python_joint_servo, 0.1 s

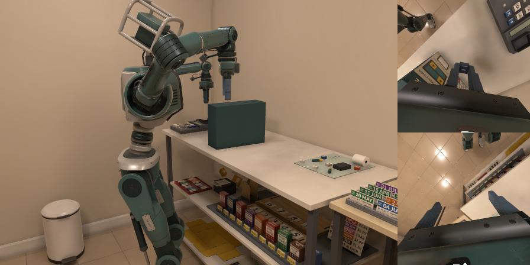R joints 147 55 -116 115 -53 98 -124, 342 -237 397, 0 0 -100, 0 100 0, 110. L joints 76 106 -69 96 95 -97 -30, 275 600 250, 0 -1 -100, 35 94 0, 21. Torso joints 471. Base. Camera 256 -1460 562, -1 97 -24, 100 1 -2
right.servo_j([2.564, 0.958, -2.024, 2.016, -0.924, 1.704, -2.170])
right.gripper.move(0.110)
left.servo_j([1.321, 1.854, -1.202, 1.668, 1.658, -1.694, -0.525])
left.gripper.move(0.021)
torso.move(0.471)
base.move(0.000, 0.000, 0.000)

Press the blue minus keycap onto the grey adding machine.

right.servo_j([2.565, 0.956, -2.024, 2.013, -0.922, 1.706, -2.170])
left.servo_j([1.321, 1.926, -1.315, 1.584, 1.662, -1.592, -0.521])
left.gripper.move(0.012)
torso.move(0.470)
